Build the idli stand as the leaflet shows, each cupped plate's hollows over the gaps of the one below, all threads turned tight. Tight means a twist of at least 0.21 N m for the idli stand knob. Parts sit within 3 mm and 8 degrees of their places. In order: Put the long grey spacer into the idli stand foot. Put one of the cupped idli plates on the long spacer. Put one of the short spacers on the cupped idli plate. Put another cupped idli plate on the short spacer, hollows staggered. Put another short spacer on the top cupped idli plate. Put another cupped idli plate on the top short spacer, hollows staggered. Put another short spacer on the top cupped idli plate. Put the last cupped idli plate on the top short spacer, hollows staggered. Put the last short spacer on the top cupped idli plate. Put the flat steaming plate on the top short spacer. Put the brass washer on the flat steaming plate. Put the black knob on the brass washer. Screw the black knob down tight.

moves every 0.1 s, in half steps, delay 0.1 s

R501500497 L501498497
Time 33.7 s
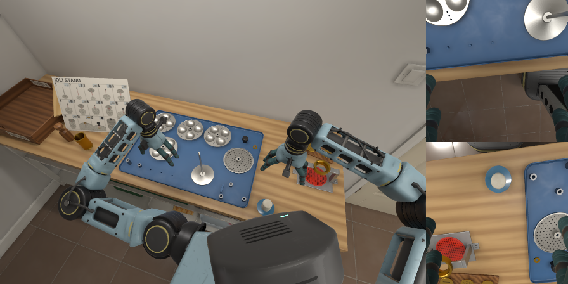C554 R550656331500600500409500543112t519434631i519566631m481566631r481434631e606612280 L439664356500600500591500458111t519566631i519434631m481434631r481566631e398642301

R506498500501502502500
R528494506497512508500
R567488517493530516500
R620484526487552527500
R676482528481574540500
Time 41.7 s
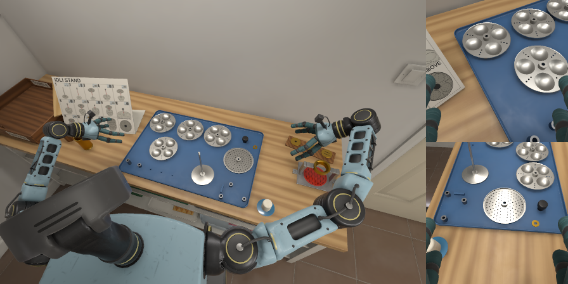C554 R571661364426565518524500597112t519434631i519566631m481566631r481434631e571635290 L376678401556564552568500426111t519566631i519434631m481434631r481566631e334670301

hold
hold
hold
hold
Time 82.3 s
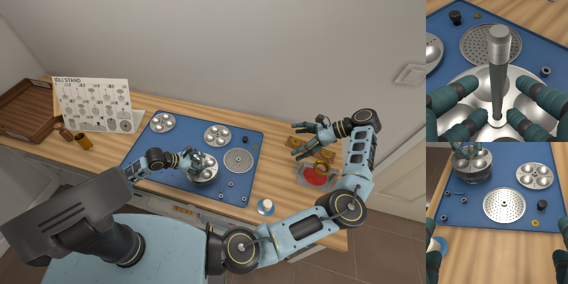C554 R571661364426565518524500597112t519434631i519566631m481566631r481434631e571635290 L478697365576560525532500405033t519525631i519475631m481484630r481516630e372689317

Lm500492498
Lm500491500r500508500
Lm500496501r500502501
Lm500499502r500500501
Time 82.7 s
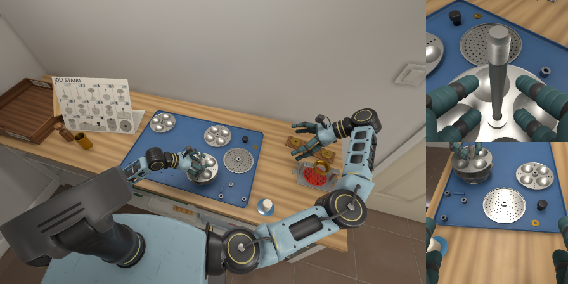C554 R571661364426565518524500597112t519434631i519566631m481566631r481434631e571635290 L478697364576560525532500405033t519525631i519475631m481475629r481526630e372689317

hold
hold
hold
L475486491t500498500i500502500m500503500r500497500
L447472480t500495499i500507499m500507499r500493499
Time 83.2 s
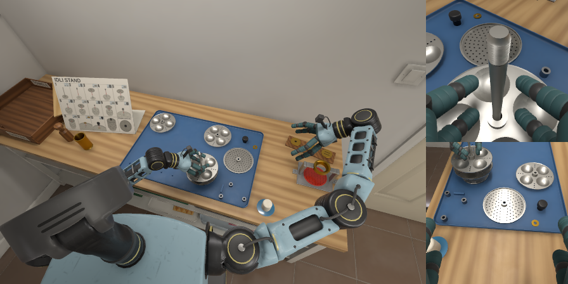C554 R571661364426565518524500597112t519434631i519566631m481566631r481434631e571635290 L478697364576560525532500405033t519525631i519475631m481474631r481526631e372689317

L417454464500498500500t500498500i500502500m500502500r500497500
L408440446500494500500t500494498i500508498m500508498r500492498
L451440425499480503500t500501501i500498501m500499501r500501501
L514448411499468503500m500498501
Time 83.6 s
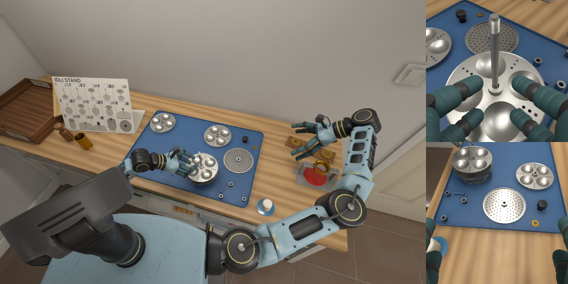C554 R571660364426565518524500597112t519434631i519566631m481566631r481434631e571635290 L465688357574561529536500407023t519520630i519481630m481481630r481520630e361687313

L579464416497458503500t500503501i500496501
L619480425497454503500e657530527
L636504436497450503500e676524515
L636528440499448503500e674516494
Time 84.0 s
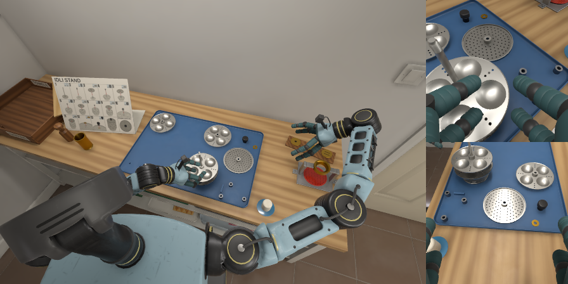C554 R571661364426565518524500597112t519434631i519566631m481566631r481434631e571635290 L481685345563563545558500418029t519523631i519477631m481477631r481522631e382693316

L617560448499448503500e647516470
L593586457498450501500e614516456
L559596470498458501500e572516453
L529588482498468501500e539514461
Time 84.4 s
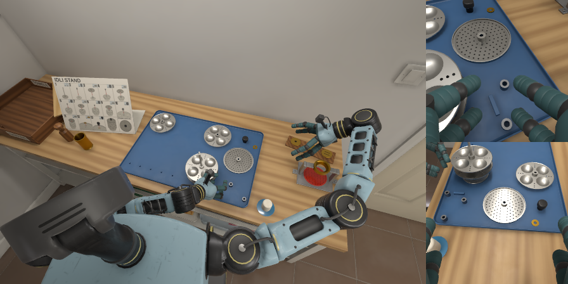C554 R571661364426565518524500597112t519434631i519566631m481566631r481434631e571635290 L496695338549565559577500436029t519523631i519477631m481477631r481523631e400695312

L510562492498480501500
hold
hold
L499504498500500500500
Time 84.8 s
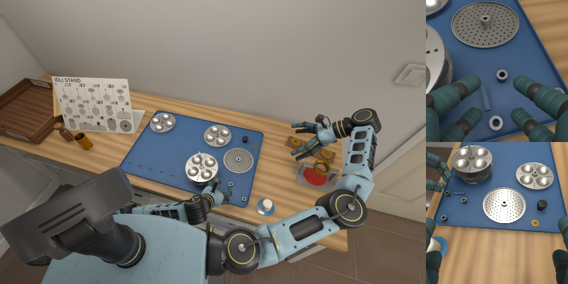C554 R571661364426565518524500597112t519434631i519566631m481566631r481434631e571635290 L499705337541565563584500446029t519523631i519477631m481477631r481523631e405696306

hold
hold
L497514497t500497499i500504499m500504499r500496499
L497530497t500492498i500511497m500512497r500488497
